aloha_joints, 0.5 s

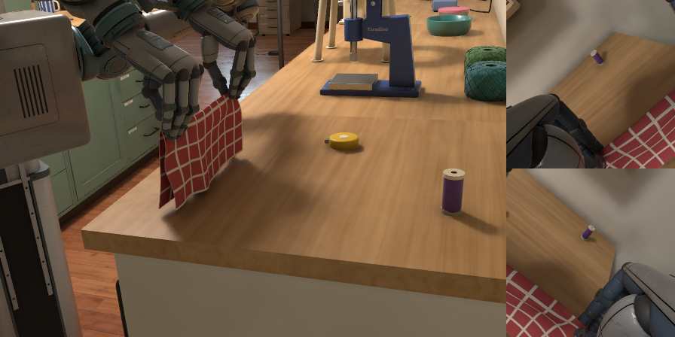R joints 135 19 68 102 84 62 -142, 492 99 123, 1 0 -100, 87 48 1, 0, tips 16 32 120, 21 46 118, 4 46 122, -12 48 119, -28 50 106. L joints 143 80 68 139 -53 -125 126, 402 254 123, -1 0 -100, -88 -48 1, 0, tips 16 -38 122, 22 -51 120, 7 -53 123, -13 -48 119, -28 -50 106. Torso joints 675. Camera 1128 -291 354, -72 58 -37, 64 76 -6
[2.502, 1.396, 1.192, 2.424, -0.933, -2.190, 2.191, 0.00, 0.016, -0.038, 0.122, 0.022, -0.051, 0.120, 0.007, -0.053, 0.123, -0.013, -0.048, 0.119, -0.028, -0.050, 0.106, 2.358, 0.323, 1.189, 1.783, 1.463, 1.090, -2.479, 0.00, 0.016, 0.032, 0.120, 0.021, 0.046, 0.118, 0.004, 0.046, 0.122, -0.012, 0.048, 0.119, -0.028, 0.050, 0.106, 0.675]

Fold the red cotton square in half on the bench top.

[2.363, 1.420, 1.114, 2.338, -1.242, -1.970, 2.000, 0.00, 0.021, -0.079, 0.097, 0.018, -0.029, 0.108, 0.005, -0.040, 0.117, -0.012, -0.047, 0.119, -0.028, -0.050, 0.106, 2.217, 0.196, 1.145, 1.601, 1.421, 1.008, -2.481, 0.00, 0.020, 0.067, 0.101, 0.019, 0.028, 0.108, 0.005, 0.036, 0.116, -0.012, 0.048, 0.119, -0.027, 0.050, 0.106, 0.675]
